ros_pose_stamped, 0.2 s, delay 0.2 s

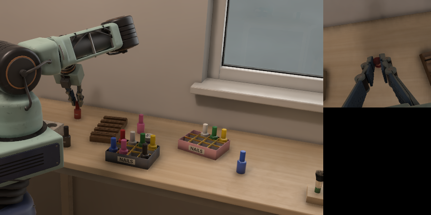R 491 496 75, 39 32 -86, 62 -78 -1, 15. Camera -329 -894 637, 64 69 -34, 75 -66 4
pose: {position: {x: 0.4909, y: 0.4964, z: 0.0753}, orientation: {x: -0.912, y: -0.316, z: -0.247, w: 0.089}}
gripper: {position: 0.0152}

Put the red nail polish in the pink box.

pose: {position: {x: 0.4909, y: 0.4965, z: 0.1012}, orientation: {x: -0.912, y: -0.316, z: -0.247, w: 0.090}}
gripper: {position: 0.0000}
